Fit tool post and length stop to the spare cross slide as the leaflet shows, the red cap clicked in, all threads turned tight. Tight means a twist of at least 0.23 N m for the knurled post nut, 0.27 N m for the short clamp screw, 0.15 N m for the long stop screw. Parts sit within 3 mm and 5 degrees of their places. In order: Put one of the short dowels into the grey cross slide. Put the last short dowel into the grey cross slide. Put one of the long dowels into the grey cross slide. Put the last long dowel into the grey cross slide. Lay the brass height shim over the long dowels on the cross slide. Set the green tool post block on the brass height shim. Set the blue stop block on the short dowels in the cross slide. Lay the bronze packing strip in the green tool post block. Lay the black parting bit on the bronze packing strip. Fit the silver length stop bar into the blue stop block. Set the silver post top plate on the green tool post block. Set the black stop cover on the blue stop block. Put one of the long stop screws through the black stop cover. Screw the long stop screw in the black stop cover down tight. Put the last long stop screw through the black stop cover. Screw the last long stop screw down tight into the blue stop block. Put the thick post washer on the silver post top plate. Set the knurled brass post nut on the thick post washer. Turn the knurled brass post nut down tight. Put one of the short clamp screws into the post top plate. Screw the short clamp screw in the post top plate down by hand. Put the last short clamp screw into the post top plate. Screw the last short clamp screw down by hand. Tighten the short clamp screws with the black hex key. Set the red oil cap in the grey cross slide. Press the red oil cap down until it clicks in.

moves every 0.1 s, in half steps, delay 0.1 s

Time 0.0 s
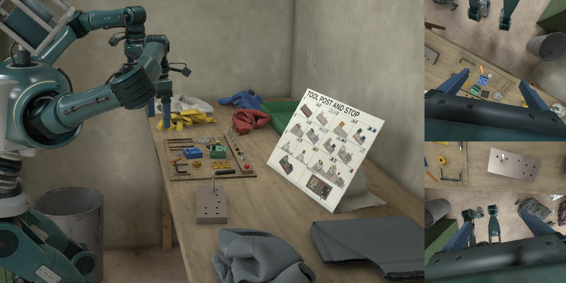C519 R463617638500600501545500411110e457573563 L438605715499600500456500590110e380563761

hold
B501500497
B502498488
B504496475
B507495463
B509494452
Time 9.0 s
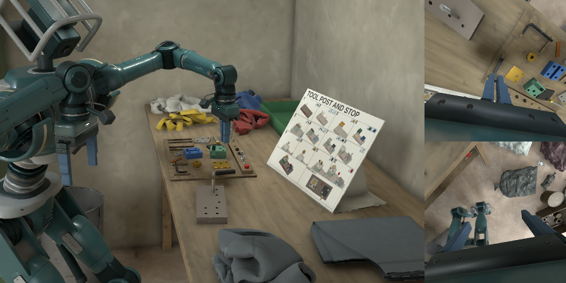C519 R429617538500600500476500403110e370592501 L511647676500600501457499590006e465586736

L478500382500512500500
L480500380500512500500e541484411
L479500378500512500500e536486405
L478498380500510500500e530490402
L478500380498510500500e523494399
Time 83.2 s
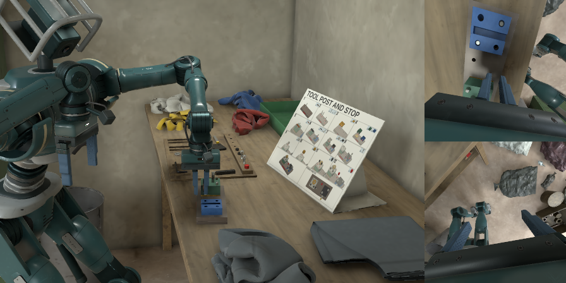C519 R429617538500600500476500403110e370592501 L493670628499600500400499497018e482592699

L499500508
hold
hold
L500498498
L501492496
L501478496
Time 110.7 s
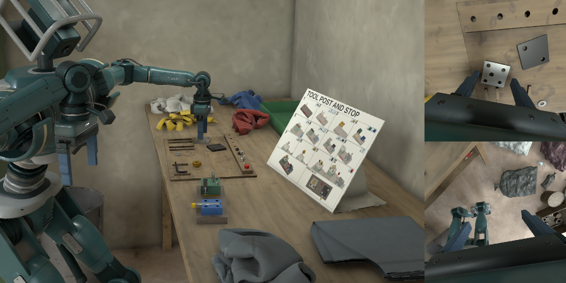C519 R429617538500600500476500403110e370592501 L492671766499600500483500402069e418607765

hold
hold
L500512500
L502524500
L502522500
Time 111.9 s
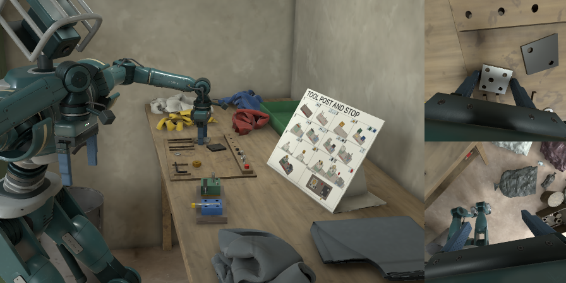C519 R429617538500600500476500403110e370592501 L493676766500600500483500402069e419607764

L500500500500500500460
L500500500500502500460
L500500500500500500490
L500500500500500500490
L500494500500500500490
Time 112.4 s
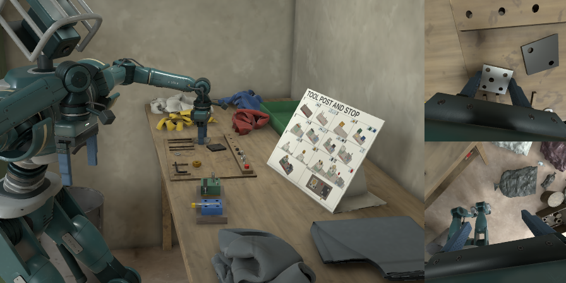C519 R429617538500600500476500403110e370592501 L493676766500600500483500401058e419607765

L500482500
L501468492500502500500
L502462475500508500500
L504462449500516500500
L506466420500524500500
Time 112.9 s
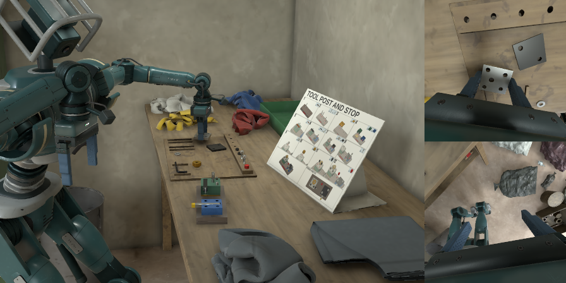C519 R429617538500600500476500403110e370592501 L493670763500600500479500402058e418607765

L505472398498532500500
L507476386498536500500
L507478384500536500500
L507480384500536500500
L507480384498536500500
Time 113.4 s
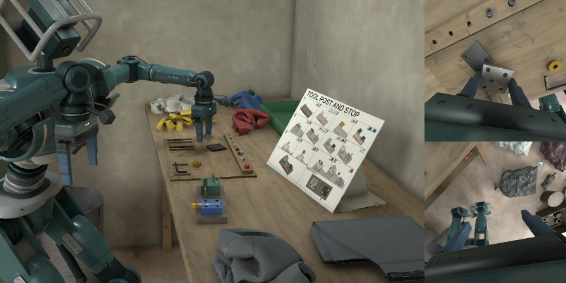C519 R429617538500600500476500403110e370592501 L494663734500600501450500413058e424605764

L508478381498536500500
Re498500500 L508478381500536500500e570470471
L507480384500536500500
L507478384500536500500
L506480382498536500500
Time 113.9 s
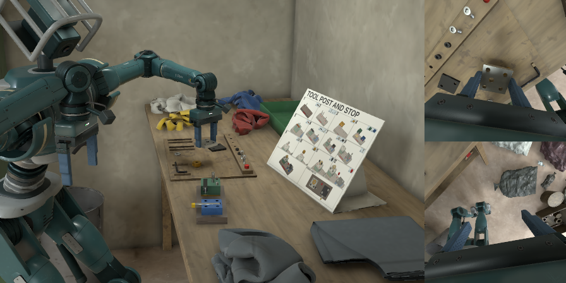C519 R429617538500600500476500403110e370591501 L496658703499600501424500435058e441598757

L508480381498536500500
L508480381500536500500e578466429
L507478386500536500500e571466424
L506478382498536500500e568470415
L507480384498536500500e561478412
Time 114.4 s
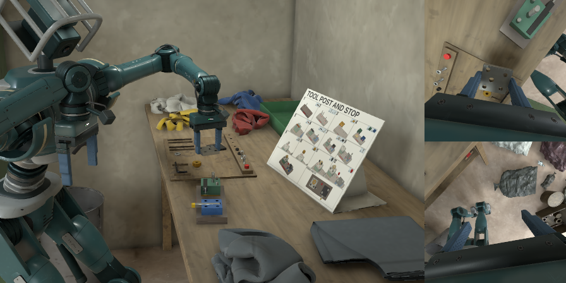C519 R429617538500600500476500403110e370591501 L498653671499600501407499464058e463589739

L509482383500538498500e556480404
L508490392500534498500e547488408
L506504404498528500500e538500415
L504516431498522500500e525506440
L502526463
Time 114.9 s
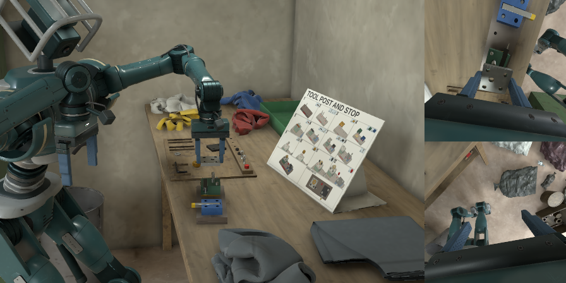C519 R429617538500600500476500403110e370591501 L499652642499600500400499494058e477586715

L502522488500504498500
L500510498
L500500500
hold
hold
L502502500
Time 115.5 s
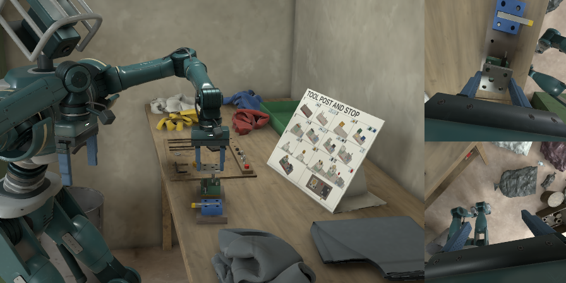C519 R429617538500600500476500403110e370591501 L499655639500600500400500498058e479587710

L502504500
L502508500
L500510500
L500512500
L500512500
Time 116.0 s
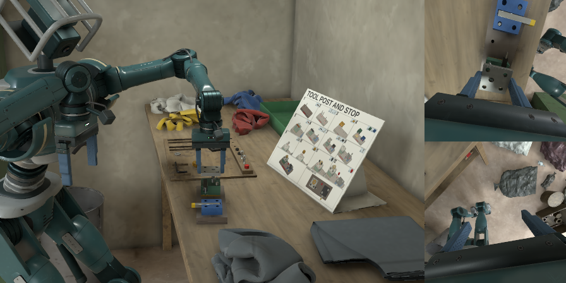C519 R429617538500600500476500403110e370591501 L500658639500600500400500498058e479588710

hold
hold
hold
L500508500
L500518500
L500522500
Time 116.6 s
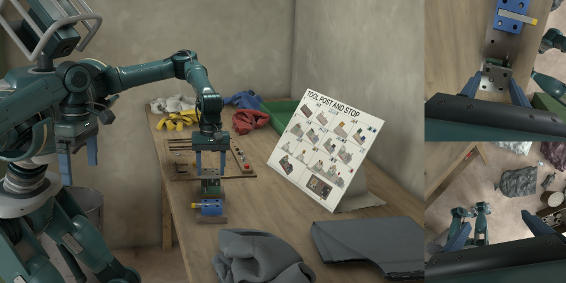C519 R429617538500600500476500403110e370591501 L500660639500600500400500498058e479589710

L500520500
L500516500
L500514500
hold
hold
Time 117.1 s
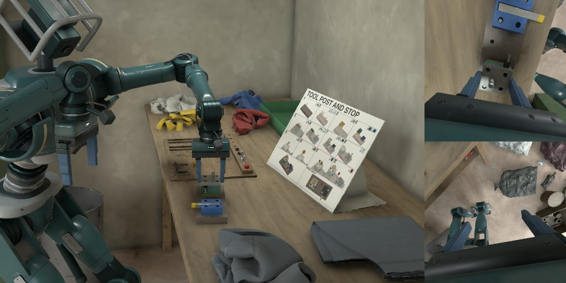C519 R429617538500600500476500403110e370591501 L500665639500600500400500498058e480592709

hold
L500502500500500500510
L500502500500500500508
hold
hold
L500492500
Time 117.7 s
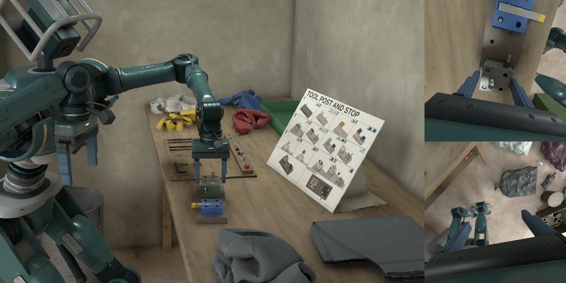C519 R429617538500600500476500403110e370591501 L500665639499600500400499498066e480592709

L500476500
L502468510
L501468530500496500500
L503478558500494502500
L505488588500490500500e467492576
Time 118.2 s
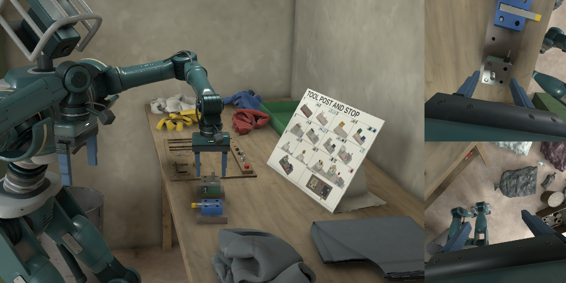C519 R429617538500600500476500403110e370591501 L500660642500600500400500497066e478590712

L504500609500488500500
L506504618500488500500
L506508622500488502500
L507510624500488502500
L507510624500488500500
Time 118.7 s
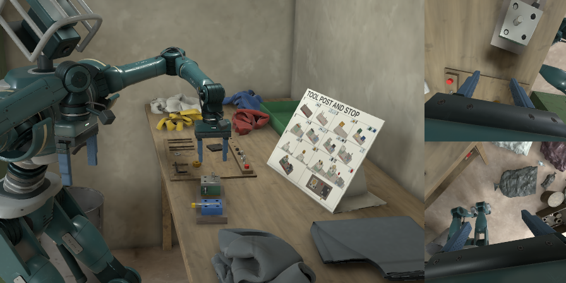C519 R429617538500600500476500403110e370592501 L502659670499600500401499486066e466591736

L506508622502486500500e431512567
L506508622502486500500
L506508620502488500500
L505510623500488500500
L506510622500486500500
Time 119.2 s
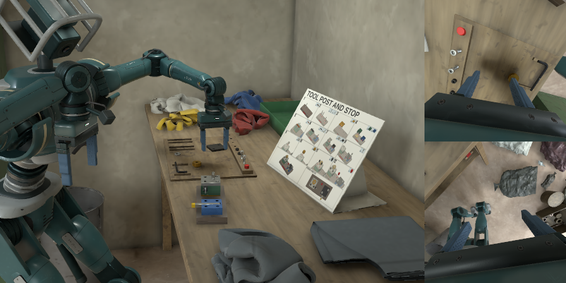C519 R429617538500600500476500403110e370591501 L504661703500600500403499474066e448597753

L506510622502486500500
L506510620502488500500
L505518615500488502500
L505530602500490502500
L505536574502492500500
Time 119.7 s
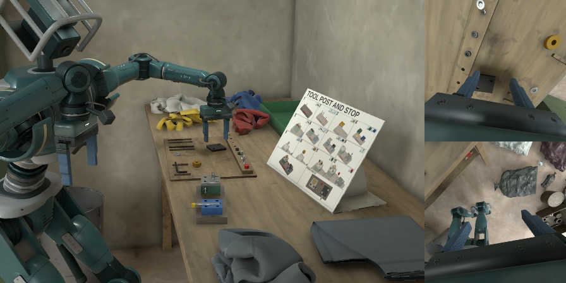C519 R429617538500600500476500403110e370591501 L505664736499600499407499463066e435602760

L502536540
L500526516
L501512504
hold
hold
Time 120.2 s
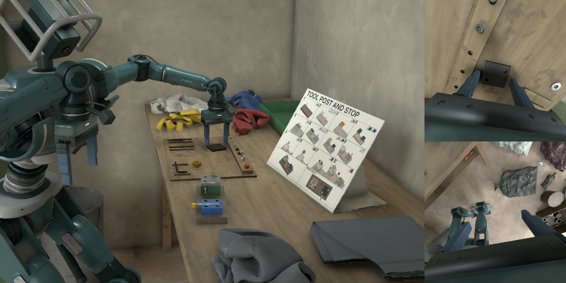C519 R429617538500600500476500403110e370591501 L506672747499600500409499460066e433603761

hold
L500514500500500500503
L500524498
L498522498
L500514500
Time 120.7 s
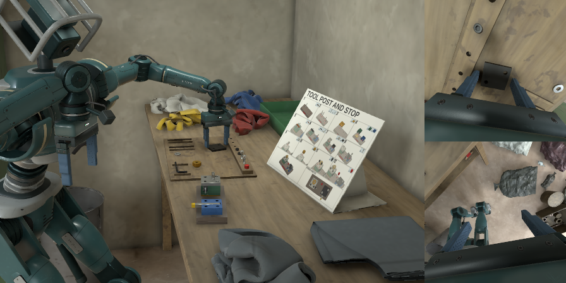C519 R429617538500600500476500403110e370591501 L506675747499600500409499460069e434603760

L500508500
hold
hold
hold
L500500500500500500460
L500500500500500500460
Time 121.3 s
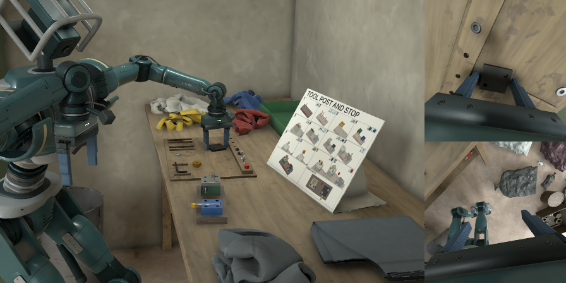C519 R429617538500600500476500403110e370591501 L506676746499600500409499460069e434603760

L500500500500500500460
L500500500500500500460
L500500500500500500490
L500500500500500500490
L500496500500500500490
L500492500
L500480500
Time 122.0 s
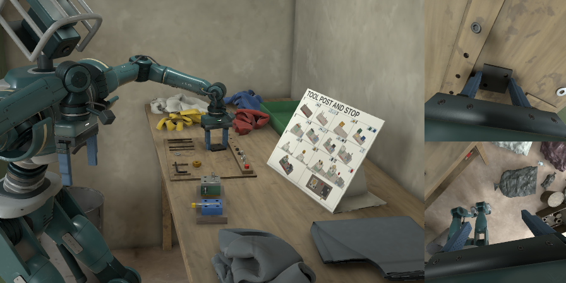C519 R429617538500600500476500403110e370591501 L506676746499600500409499460057e434603760

L500464498
L499442492500498500500
L499420478500494500500
L499416454500488500500
L499428425500482500500
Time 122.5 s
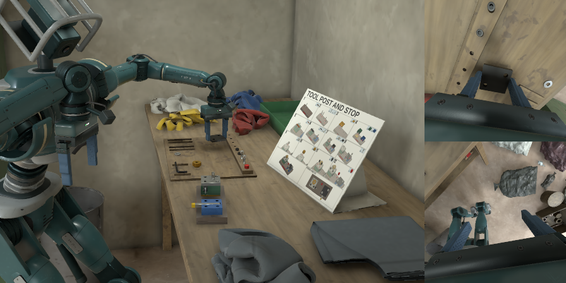C519 R429617538500600500476500403110e370591501 L505664744499600500409499458057e433602761

L497450401500476500500
Re500500502 L497476389500472500500e536478484
L496492381498472500500
L498496379498470500500
L496500379500470500500
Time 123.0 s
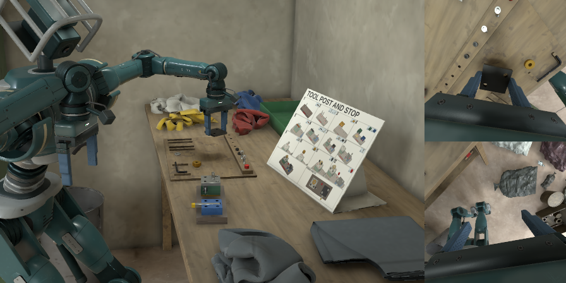C519 R429617538500600500476500403110e370591501 L505653718500600500421500439057e440598757

L498500379500470500500
L495498377498470500500
L495498377498470500500e566472441
L495498377500470500500
L498498379500470500500
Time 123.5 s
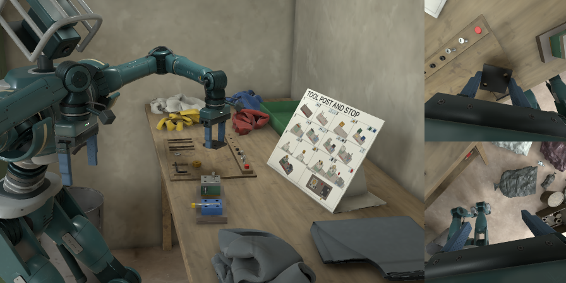C519 R429616538500600500476500403110e370591501 L503653685499600500441499420057e458592745

L498498379498470500500
L498498379500470498500
L495498377500470498500e550482405
L496498379500470500500e543484400
L498498379498470500500e537488395
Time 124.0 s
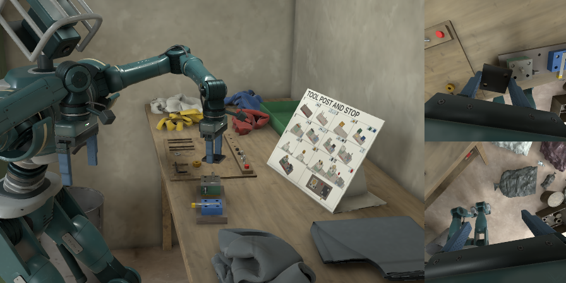C519 R429617538500600500476500403110e370591501 L502653652499600500465500406057e474587721

L496500381498470500500
L496504381500472498500
L496510379500472498500
L498526395500474500500
L500546421500480500500
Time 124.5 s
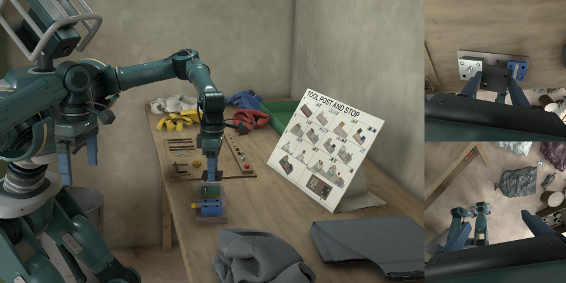C519 R429617538500600500476500403110e370591501 L501654620499600500492500400057e482586691

L501554453500488498500
L501548480498494498500
L501530496
L500512502
hold
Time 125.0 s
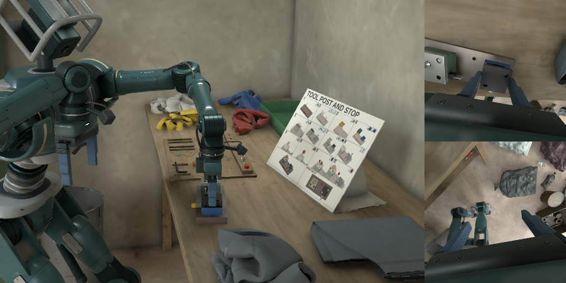C519 R429617538500600500476500403110e370591501 L501666607499600500503500400057e482593678

hold
hold
L500504500
L498508500500502500500
L498508500
L500506500
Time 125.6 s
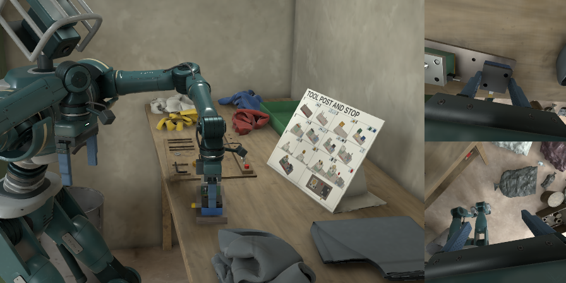C519 R429617538500600500476500403110e370591501 L501667608499600500502500400057e482594679

L500504500
hold
hold
L500504500500500500510
L500504500500500500509
hold
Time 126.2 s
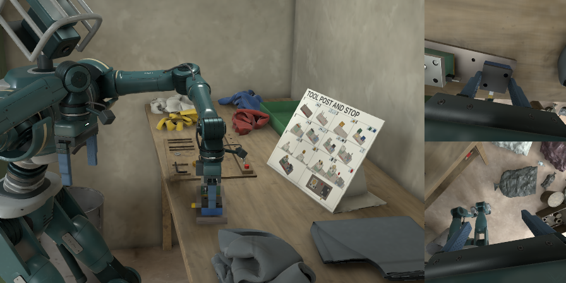C519 R429617538500600500476500403110e370591501 L500668608499600500501500400062e482594678

hold
L500492500
L500480500
L501466504
L502454510
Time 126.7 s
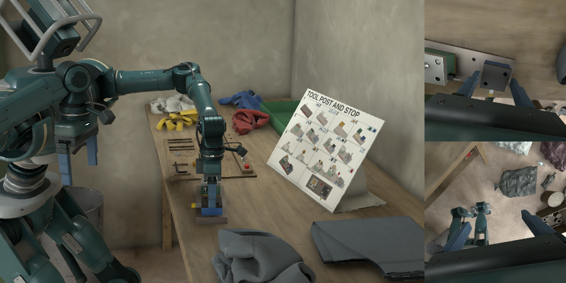C519 R429617538500600500476500403110e370591501 L501666608499600500502500400066e482593679

L508448529
L519448558500498500500
L527460583500496500500
L532476602500496500500e493480586
L533492610500496500500
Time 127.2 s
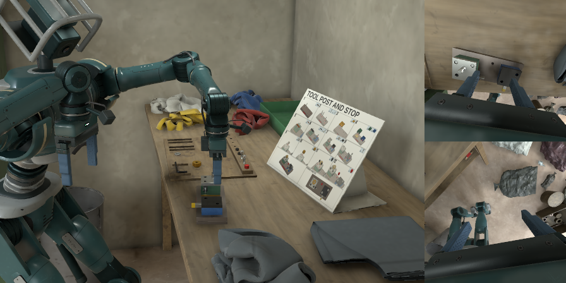C519 R429617538500600500476500403110e370591501 L505654622500600500503500400066e482587690

L536498614500496500500
L536502614502496502500
L536500614502496502500
L536500614500496500500
L536500614500496500500
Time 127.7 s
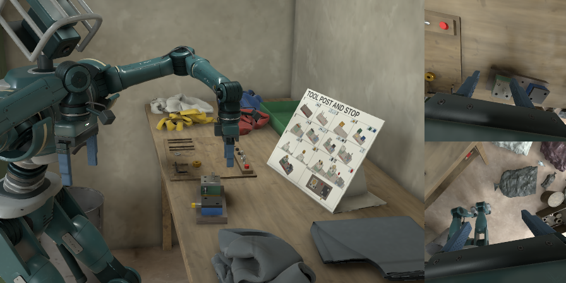C519 R429617538500600500476500403110e370591501 L515653652499600500507500400066e477587714

L536500614500496500500
L535500612502494500500e470506555
L533504610e471504547
L535508612500496500500e472508543
L532520602500496500500
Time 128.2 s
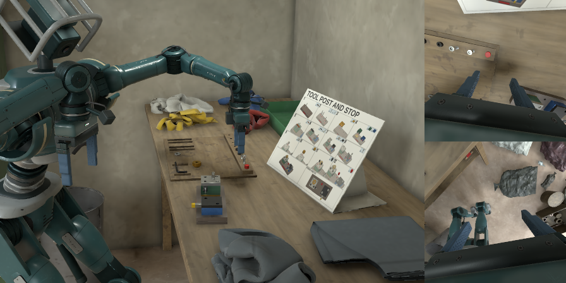C519 R429617538500600500476500403110e370591501 L524654683499600500511500401066e469589731

L525536583
L517544556502498500500
L510538527
L503526510
L500512502
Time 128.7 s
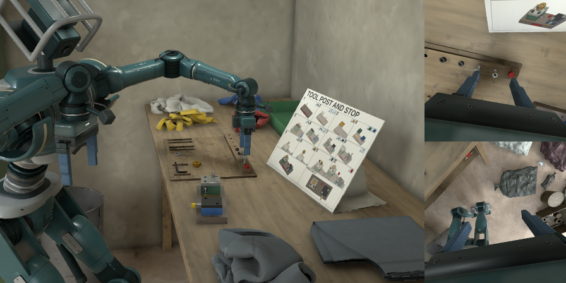C519 R429617538500600500476500403110e370591501 L529663699499600500513500401066e466594737

L500504500
hold
hold
L500498498500500500460
L500498498500500500460
L500500500500500500463
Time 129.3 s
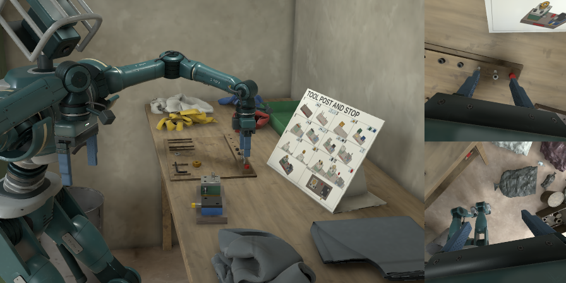C519 R429617538500600500476500403110e370591501 L529664699499600500513500401061e466594737

hold
hold
hold
hold
hold
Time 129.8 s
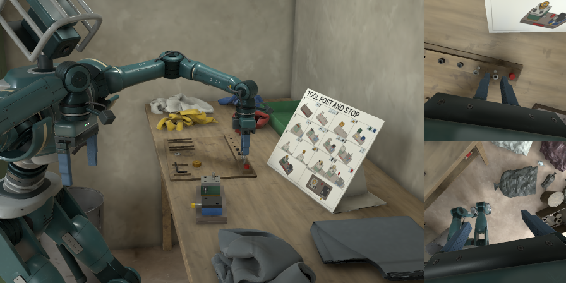C519 R429617538500600500476500403110e370591501 L529664699499600500513500401024e466594737

L500506498
L500518498
L498522498
L500518498
L500510498
L500504500
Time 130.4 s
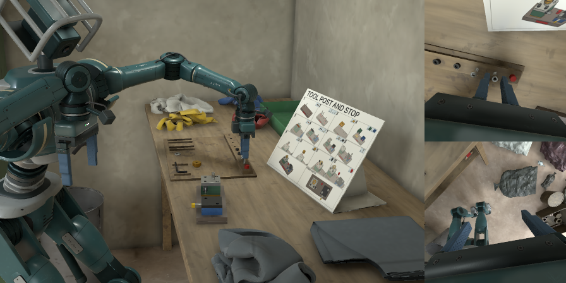C519 R429617538500600500476500403110e370591501 L529667699499600500513500401024e466596736

hold
hold
L500500500500500500476
hold
hold
hold
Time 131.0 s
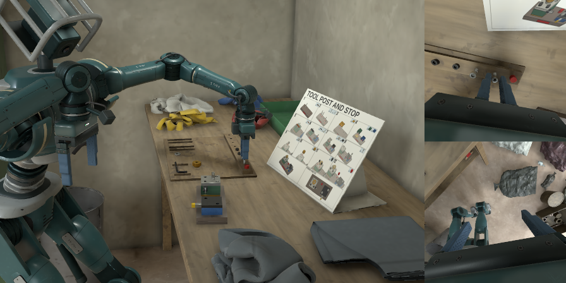C519 R429617538500600500476500403110e370591501 L529668699499600500513500401014e466596736

hold
hold
L500490500
L500474500
L497460490
L494456475498498500500
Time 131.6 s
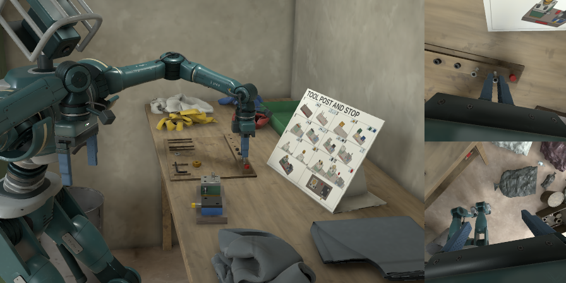C519 R429617538500600500476500403110e370591501 L529665699499600500513500401011e466595737

L489460451
L480468422500498500500
L475478403502496500500e525478462
L474484393e527478453
L473488391500496500500e528480447
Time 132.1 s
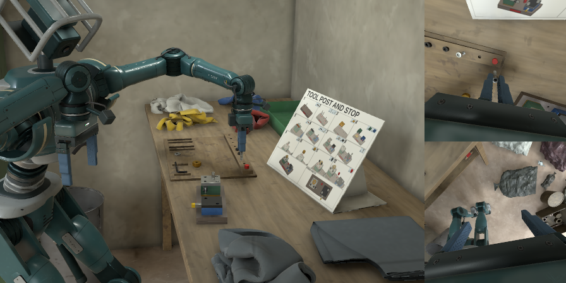C519 R429616538500600500476500403110e370591501 L525656683500600500515500401011e469591732

L471490389
L471490389498496500500
L473490391498496500500
L473490389500496500500
L471490391500496500500
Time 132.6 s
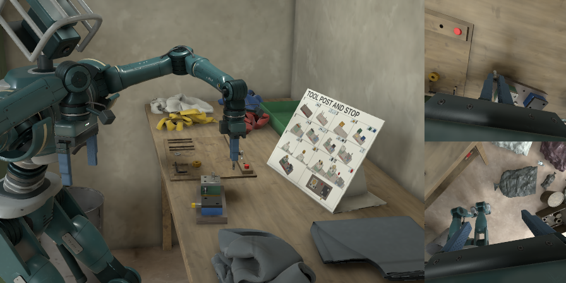C519 R429617538500600500476500403110e370591501 L517653653500600500519500402011e477587716

L471490389500496500500
L474488393500496500500
L473492391
L473494391498496500500e502494409
L474502397
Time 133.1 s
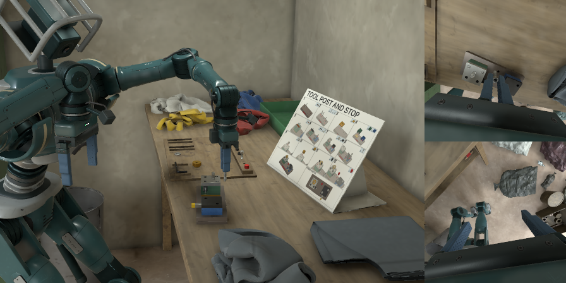C519 R429617538500600500476500403110e370591501 L510650624499600501522501402011e481585692

L479514412500498500500
L484524438500498500500
L493528467
L498522488
L500512498
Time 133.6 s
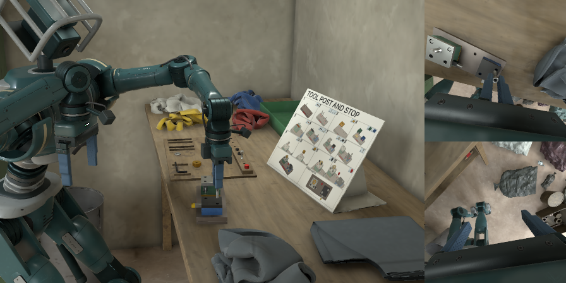C519 R429617538500600500476500403110e370591501 L504654603499600501524501403011e481588674

L500502500
hold
hold
L500502500
L500506502
L500510502
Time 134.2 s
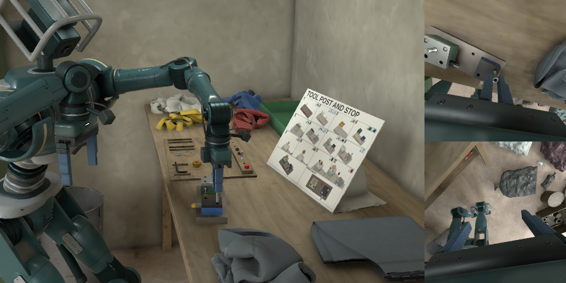C519 R429617538500600500476500403110e370591501 L504656603499600500524501403011e481588673

L500510500
L500510500
L500510500
L500510500
L500510500
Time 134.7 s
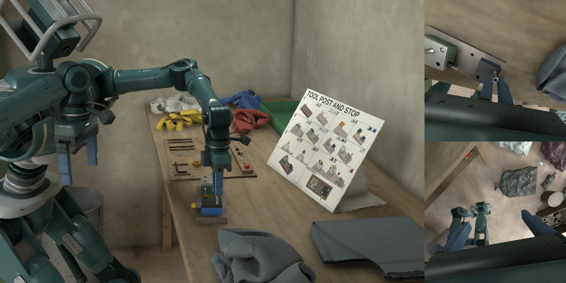C519 R429617538500600500476500403110e370591501 L504659603499600500524501403011e481590673

hold
hold
hold
L500508500
L500516500
L500520500
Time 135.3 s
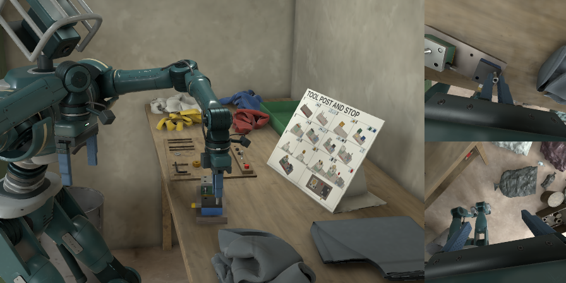C519 R429617538500600500476500403110e370591501 L504660603499600500524501403011e481591673

L500518500
L500516500
L500512500500508500500
L500506500500548500500
L500502500500594500500
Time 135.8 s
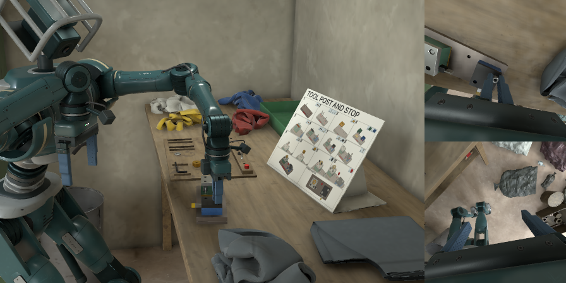C519 R429617538500600500476500403110e370591501 L504665603499600500522500402011e481593673

L500502500500614500500
L500502500500620500500
L500502500500618500500
L500502500500620500500
L500502500500620500500
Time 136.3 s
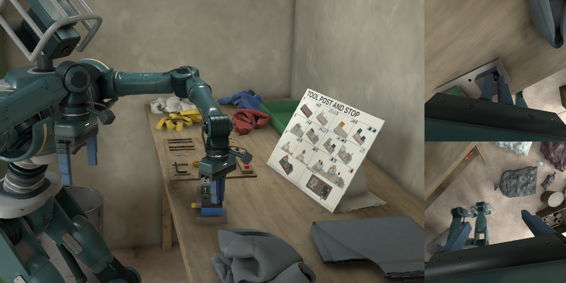C519 R429617538500600500476500403110e370591501 L504665603499600500430499428011e482596674

L500502500500612500500
L500502500500572500500
L500502500500526500500
hold
hold
